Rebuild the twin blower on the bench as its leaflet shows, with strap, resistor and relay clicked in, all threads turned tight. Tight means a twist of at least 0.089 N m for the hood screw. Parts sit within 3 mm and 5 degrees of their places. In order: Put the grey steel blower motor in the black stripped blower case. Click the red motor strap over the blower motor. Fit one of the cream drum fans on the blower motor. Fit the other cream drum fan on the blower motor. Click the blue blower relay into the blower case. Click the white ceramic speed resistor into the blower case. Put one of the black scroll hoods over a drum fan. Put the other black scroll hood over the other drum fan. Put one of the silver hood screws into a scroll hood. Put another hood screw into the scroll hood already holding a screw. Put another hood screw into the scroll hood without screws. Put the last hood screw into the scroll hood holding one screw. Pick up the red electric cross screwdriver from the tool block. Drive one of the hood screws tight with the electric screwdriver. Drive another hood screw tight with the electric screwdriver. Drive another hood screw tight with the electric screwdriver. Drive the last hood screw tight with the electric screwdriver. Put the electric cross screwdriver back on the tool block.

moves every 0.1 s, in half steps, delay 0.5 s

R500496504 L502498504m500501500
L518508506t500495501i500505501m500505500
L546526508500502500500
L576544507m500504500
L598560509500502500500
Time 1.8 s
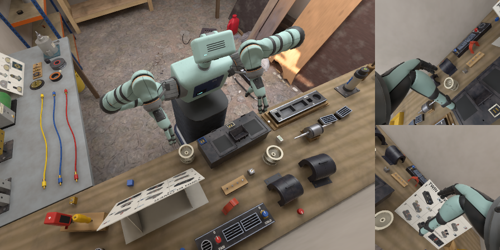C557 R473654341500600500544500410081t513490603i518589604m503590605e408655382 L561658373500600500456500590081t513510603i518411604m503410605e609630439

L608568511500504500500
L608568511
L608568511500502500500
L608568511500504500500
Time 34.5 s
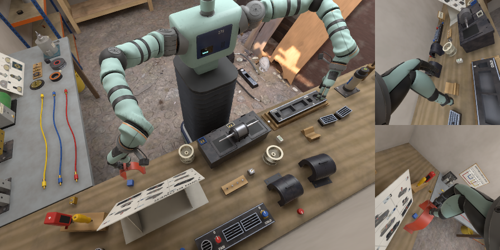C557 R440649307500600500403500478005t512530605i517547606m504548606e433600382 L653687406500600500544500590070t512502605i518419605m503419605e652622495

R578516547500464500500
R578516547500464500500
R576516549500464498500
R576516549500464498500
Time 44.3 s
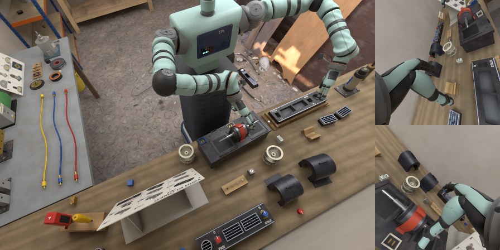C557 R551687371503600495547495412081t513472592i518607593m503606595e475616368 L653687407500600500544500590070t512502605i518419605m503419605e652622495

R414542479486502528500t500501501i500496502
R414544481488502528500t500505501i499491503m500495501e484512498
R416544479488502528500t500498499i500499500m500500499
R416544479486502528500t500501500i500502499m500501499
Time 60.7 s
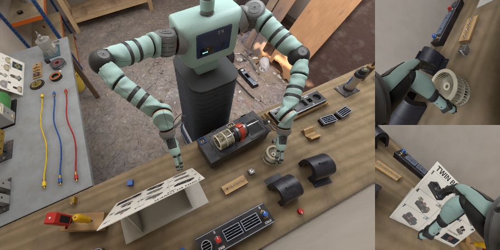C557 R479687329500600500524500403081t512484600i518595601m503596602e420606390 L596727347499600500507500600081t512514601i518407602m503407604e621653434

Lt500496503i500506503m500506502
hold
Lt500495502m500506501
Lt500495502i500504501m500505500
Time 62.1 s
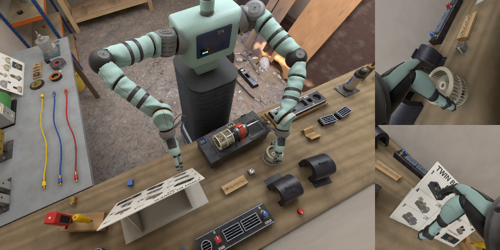C557 R479686329500600500524500403081t512484600i518595601m503596602e420606390 L596730347499600500507500600081t512511603i518414605m503419605e621654434

L502490502m501512499
L502474502t500472503i499520499m501516498
L500464502
L500462504
L500470504
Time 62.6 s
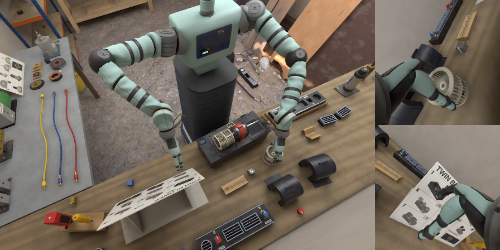C557 R479686330500600500524500403081t512484600i518595601m503596602e420606390 L596730347499600500507500600076t513509604i518419606m503421605e621654434

hold
hold
hold
L502464504494496516500e520484512
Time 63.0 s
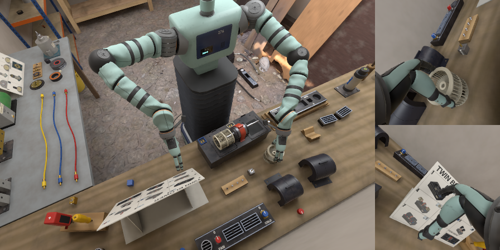C557 R479687329500600500524500403081t512484600i518595601m503596602e420606390 L596725347500600500507500600073t513507604i518422606m503421605e622652434

L506430506488494532500e540472528
L508406508484494544500
L508394508480492552500
L506394514478490556500
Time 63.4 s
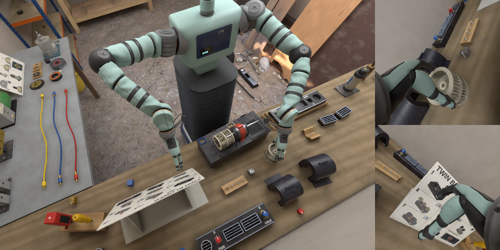C557 R479686330500600500524500403081t512484600i518595601m503596602e420606390 L596722347499600500507500600074t513508604i518422606m503421605e623650434

L506404526478490558500
L508434558478492560500t499472503i499517500
L507464590478492560500
L507486608478492558500
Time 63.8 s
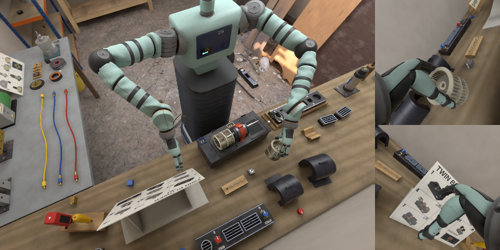C557 R479686329500600500524500403081t512484600i518595601m503596602e420606390 L596707347475596490501510599074t513508604i518422606m503421605e634644442

L505500614478492558500
L505510616478492558500
L505522612478492558500
L505544602478490558500
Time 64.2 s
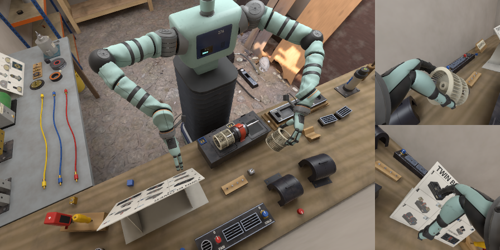C557 R479687329500600501524500403081t512484600i518595601m503596602e420606390 L597690353443578476489522597074t513508604i518422606m503421605e642646455

L505564590480490554500
L502568562484494538500t501473503m501515499e362592543
L498564532490496522500e392562505
L496548512496498512500e438532492
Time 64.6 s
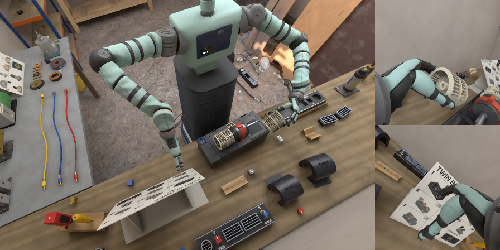C557 R479686330500600500524500403081t512484600i518595601m503596602e420606390 L597689376418544462472527592074t512508604i518422606m503421605e641671485

L498530504
L500518502
L500512502
L498506502
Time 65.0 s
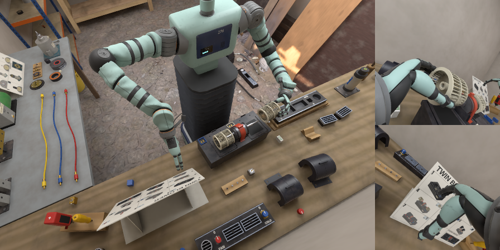C557 R479686330500600500524500403081t512484600i518595601m503596602e420606389 L599701395412505453456526586074t512508604i518422606m503421605e608701505

hold
L500498502
Lt502473503
hold
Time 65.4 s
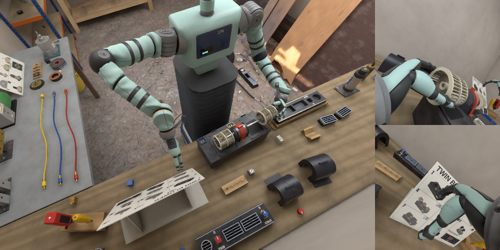C557 R479687329500600500524500403081t512484600i518595601m503596602e420606389 L598708395412502453455526585074t512508604i518422606m503421605e604702504

hold
hold
L488504496498502502500
L476512488
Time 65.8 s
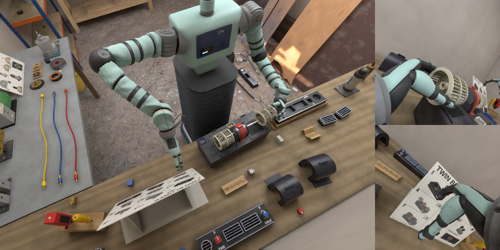C557 R479686330500600500524500403081t512484600i518595601m503596602e420606389 L598709395412502453455526585074t512508604i518422606m503421605e604703503

L474508486
L476502488
L482498492
L486496494
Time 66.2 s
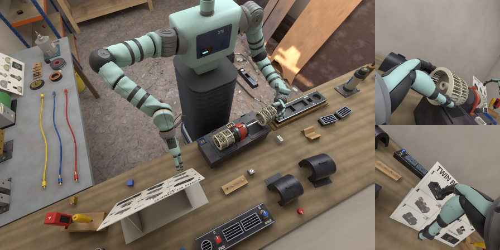C557 R479686330500600500524500403081t512484600i518595601m503596602e420606389 L597709395412501453455526586073t513508604i518422606m503421605e603703502

L482496492
L476498490
L470498486t501474503i498518500
L466496484
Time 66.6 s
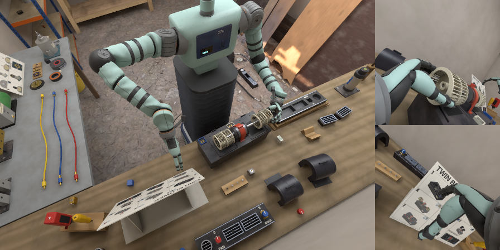C557 R479687329500600500524500403081t512484600i518595601m503596602e420606389 L592711392411501453455526586073t513508604i518422606m503421605e601704500

L472496486
L482498492
L492498498
hold
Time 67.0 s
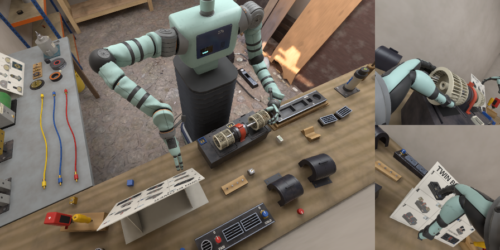C557 R479686330500600500524500403081t512484600i518595601m503596602e420606389 L587711389411501453455526586073t513508604i518422606m503421605e598705498

Lt499475503i499518500
hold
hold
Lt500488503i499509501m501508500
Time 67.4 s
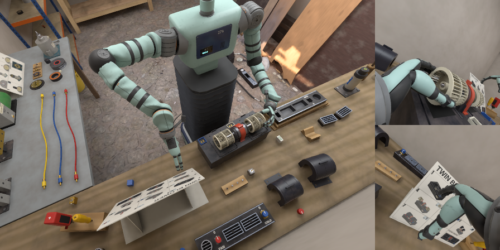C557 R479686330500600500524500403081t512484600i518595601m503596602e420606389 L582711387412501453455526586074t513508604i517422606m503421605e596706496

Lt501500500i499500500m500501500
Lt501500500i500499500m500499500
Lt500500499i500499500m500498500
Lt499501499i500498500m500498500
Lt500502498i500498500m500497500
Lt500509495i500488496m500488498
